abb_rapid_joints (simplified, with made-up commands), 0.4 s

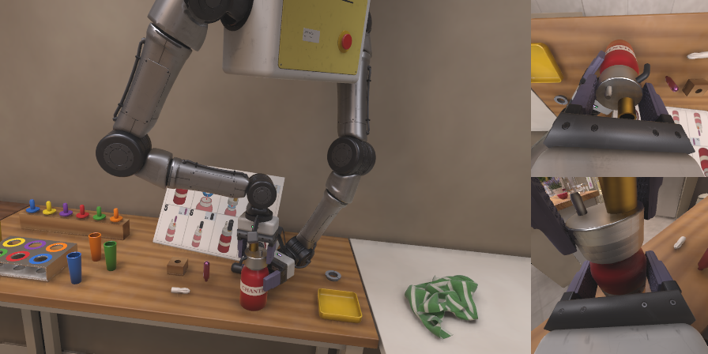R joints -25 -10 -7 45 81 -75 23, -15 79 82, -9 99 -8, 100 9 -1, 73. L joints 22 22 -127 110 6 -80 -114, -16 87 152, -1 0 -100, 84 54 -1, 65. Torso joints 732. Base. Camera -625 607 606, 72 -63 -29, -64 -77 7
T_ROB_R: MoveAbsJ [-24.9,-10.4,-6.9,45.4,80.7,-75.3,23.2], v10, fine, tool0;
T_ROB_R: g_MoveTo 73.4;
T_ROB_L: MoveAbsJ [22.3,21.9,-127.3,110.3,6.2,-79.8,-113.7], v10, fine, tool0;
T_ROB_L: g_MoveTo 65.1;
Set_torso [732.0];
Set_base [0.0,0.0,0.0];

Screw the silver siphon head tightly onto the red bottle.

T_ROB_R: MoveAbsJ [-25.0,-10.5,-7.0,45.7,80.5,-75.1,23.0], v10, fine, tool0;
T_ROB_R: g_MoveTo 60.0;
T_ROB_L: MoveAbsJ [22.2,21.9,-127.3,110.3,6.0,-79.8,-113.6], v10, fine, tool0;
T_ROB_L: g_MoveTo 52.6;
